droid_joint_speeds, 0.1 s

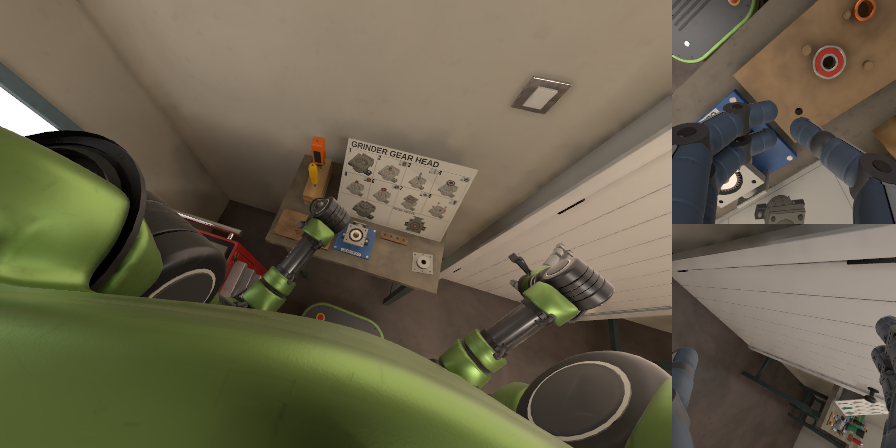R joints 31 -10 130 0 -110 0, 435 -432 242, 66 -39 -64, 55 -33 77, 126, tips 0 -75 146, 12 74 147, -12 74 147. L joints -18 -14 112 -36 -82 -114, 405 183 93, 0 0 -100, 66 75 0, 9, tips 0 13 144, 12 -13 145, -12 -12 146. Torso joints 755. Base. Head 20 66. Camera 87 20 918, 38 14 -91, 34 -94 0

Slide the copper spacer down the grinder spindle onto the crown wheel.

[0.00, 0.00, 0.00, 0.00, 0.00, 0.00, 0.00, 0.000, 0.000, 0.000, 0.000, 0.000, 0.000, 0.000, 0.000, 0.000, 0.68, -0.11, -0.09, 0.03, 0.20, 0.08, 0.94, 0.000, -0.021, -0.005, 0.000, 0.000, 0.000, 0.000, 0.000, 0.000, 0.000, 0.000, 0.000, 0.00, 0.00, 0.00]
